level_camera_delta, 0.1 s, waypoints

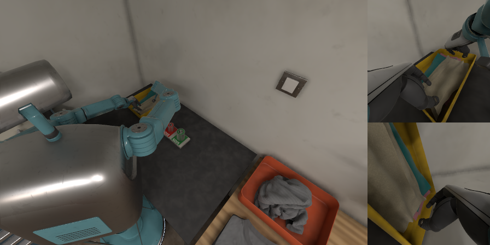R -155 849 1012, 42 83 37, -65 -2 76, 20, tips 15 23 124, 15 71 125, 6 43 74. L -298 841 853, 48 87 12, 28 -2 -96, 20, tips 15 -22 124, 15 -72 126, 6 -44 74. Base. Camera 903, 1 76 65, 100 -1 0

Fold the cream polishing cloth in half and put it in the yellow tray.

R498481499500500500502t500498500i500502500m500500500 L500482502501500499502t500502500i500499500m500500499 B500500500
